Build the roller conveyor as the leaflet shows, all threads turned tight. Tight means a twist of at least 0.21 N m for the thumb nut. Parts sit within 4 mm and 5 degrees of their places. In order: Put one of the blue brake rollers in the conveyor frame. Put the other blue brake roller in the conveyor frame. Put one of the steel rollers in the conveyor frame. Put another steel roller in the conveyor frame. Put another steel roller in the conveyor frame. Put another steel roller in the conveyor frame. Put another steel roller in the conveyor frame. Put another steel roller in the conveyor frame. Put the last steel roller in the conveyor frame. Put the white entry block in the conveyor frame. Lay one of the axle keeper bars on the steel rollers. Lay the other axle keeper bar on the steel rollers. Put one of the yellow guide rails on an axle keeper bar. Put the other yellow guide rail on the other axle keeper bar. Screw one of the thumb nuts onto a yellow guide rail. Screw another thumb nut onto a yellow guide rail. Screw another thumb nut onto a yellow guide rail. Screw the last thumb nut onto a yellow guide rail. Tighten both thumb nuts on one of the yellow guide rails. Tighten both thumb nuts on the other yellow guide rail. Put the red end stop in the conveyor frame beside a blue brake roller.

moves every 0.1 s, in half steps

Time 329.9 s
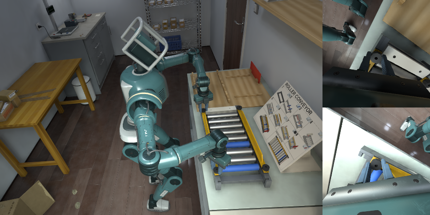C537 R546722413501600500433501574034e475664386 L546723527501600500595499532035e540660601

R498498500502432502500 L500498500502430500500
R498502500502404502500 L500502500502402500500
R500502500500388500500 L500502500500388500500
R500500502500384498500 L500500502500386500500
R500500502500386498500 L500500502500386500500
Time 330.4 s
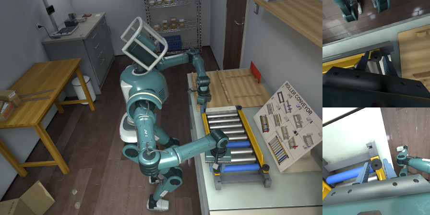C537 R545722413500600501400500500040e475664386 L546723527500600501539499592040e540661601

R500500500500384500500 L500500500500384498500
R500500498500386500500 L498500500500386498500
R500500500500384500500 L498500500500386500500
R498500500500384500500 L500500500500386500500e502498500
R500500500502384500500 L500500500500384500500
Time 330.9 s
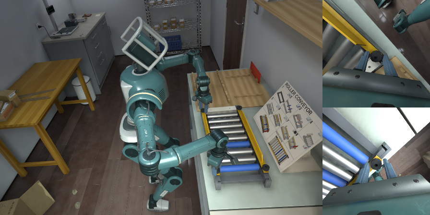C537 R545722413500600500451500413040e475664386 L546723527500600501440500580040e540661602

R500500500502386498500 L500500500500384498500
R500500500500386498500 L500500500500386498500
R500500500500386500500 L500500500500386500500
R500500500500386500500 L500500500500386500500
R500500500500386500500 L500500500500386500500
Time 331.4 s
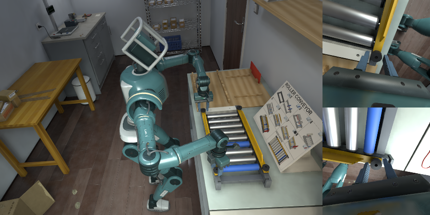C537 R545722413500600501550500414040e475665386 L546723527500600500401500488040e540662602

R500500500500384498500 L500500500500386498500
R500500500502384500500 L500500500502384498500
R500500500502384500500 L500500500502384500500e502494498
R500500500500386500500e500496498 L500500500500384500500
R500498500500386498500 L500500500500384498500
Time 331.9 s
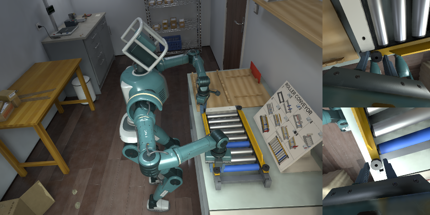C537 R545722413500600501600500501040e475665386 L546723527500600501461501408040e540662601

R500498500500384498500 L500500500500386498500
R498502500500384500500 L500502500500386500500
R500500500500384500500 L500498500500384500500
R500500500500386500500 L500500500500386498500
R500500500500384500500 L500500500500384498500
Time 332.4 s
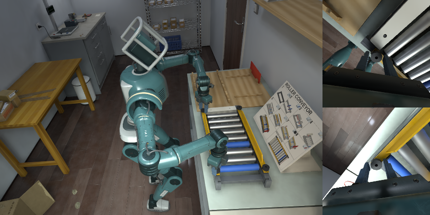C537 R545722413501600500549499587040e474664386 L546723527500600500560500420040e540663602

R500500500500394500500 L500500500500392500500
R500500500502432500500 L500500500500430500500
R500500500500474500500
L500500500500496500500
R500500500500500500500
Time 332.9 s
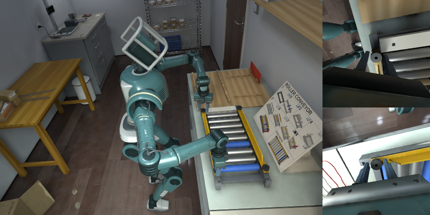C537 R545722413501600500500500600040e474664386 L546723527500600500592500461040e540664602

hold
hold
hold
L500502500
R500502500
L500502500
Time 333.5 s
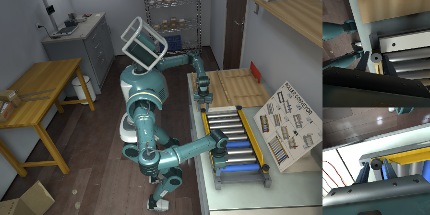C537 R545722413501600501500499600040e474664386 L546723527500600500592500461040e540664602

hold
hold
R500500500500516500480 L500500500500516500480
R500500500500536500500 L500500500500536500500
R500500500500568500500 L500500500500568500500
R500500500500596500500 L500500500500598502500
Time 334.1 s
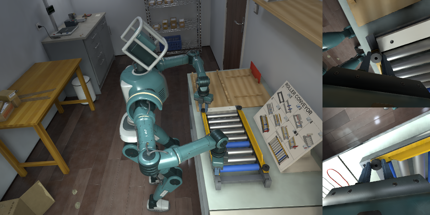C537 R545723413501600501527499596030e474664386 L546723527501600500578500438029e540664602

R500500500500612502500 L498500500500612502500
R500500500500616502500 L498500500500616500500
R500500500500616502500 L498500500500616500500
R500500500498616502500 L498500500500616502500
R500500500498614502500 L498500502500614502500
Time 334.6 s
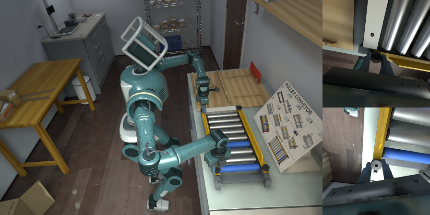C537 R545723413501600501596499527029e474665386 L546723526501600500487500401029e540663601

R500500500500616502500 L498500502500616502500
R500498500500616502500e502494498 L498500502502616502500e502492498
R498498500500614502500 L498500502502614502500
R498498500500616502500 L499500504500616502500
R498498500500616502500 L499498504500616502500
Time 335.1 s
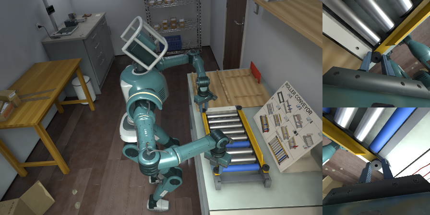C537 R545723413501600501578500438029e474664386 L546723526501600500412501453029e540662601

R498498500500614502500 L499498504502614502500
R498498500500616502500 L499498504502616502500
R498498500500618502500 L501498504502616502500
R498498500500616502500 L501498504502614502500e502490500
R498498500502614502500 L501498504502614502500
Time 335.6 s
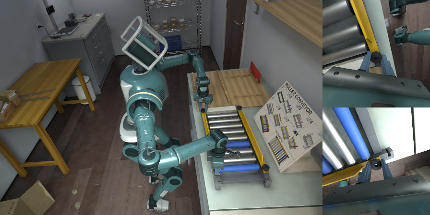C537 R545723413501600500475501403029e474664386 L546723526501600500421500561029e540662601

R498498500502614502500e502496498 L501498504502616502500
R498498500500616502500 L504498503502614500500
R500498500500616502500 L504498503502614500500
R500498500500614502500 L504498503502614500500
R500498500500616502500 L504498503502616500500
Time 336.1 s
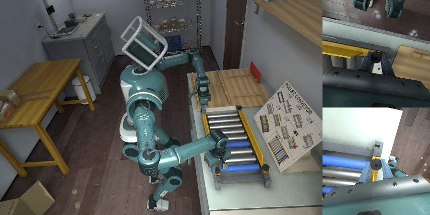C537 R545723413501600501404501473029e474664386 L545724527500600500514500599029e540661601

R500498500500616502500 L504498501502614500500
R500498500500616502500 L504498501500616500500
R500498500500616502500 L502498500500616502500
R500498500502608502500 L502498500500608500500
R500498500502570502500 L502498498500568500500
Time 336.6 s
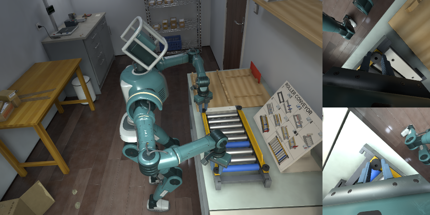C537 R545723413501600500427501569029e474664386 L546724527500600500592499540029e540661602

L502498498500526500500
hold
hold
R500498500502484502511 L502498498500484500511
R500498500502464500500 L502498498500464500500
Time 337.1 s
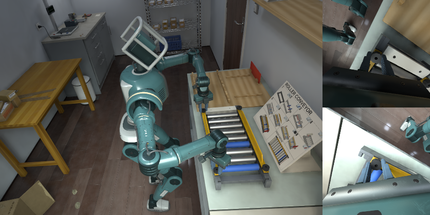C537 R545723413501600500433500574032e475664386 L546724527501600500595499532030e540661601

R500498500502432500500 L500498500500430500500
R498500502500402500500 L498500500500402500500
R500500502500386500500 L500500500500386500500
R500502500500384500500 L500500500500384500500
R500502500500386500500 L500500500500386500500
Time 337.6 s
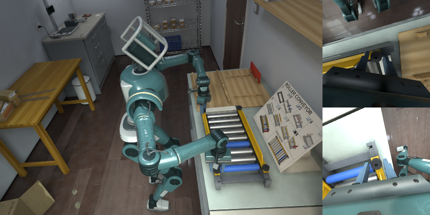C537 R545722413501600501400501499040e475665387 L546723527500600500539500592040e540662602

R498500500500386500500 L500500500500386500500
R500500500500384500500 L500500500502384498500
R500500500500386500500 L500500500502386498500
R500500500502386498500 L500500500500386500500
R500500500502386498500 L500500500498386500500
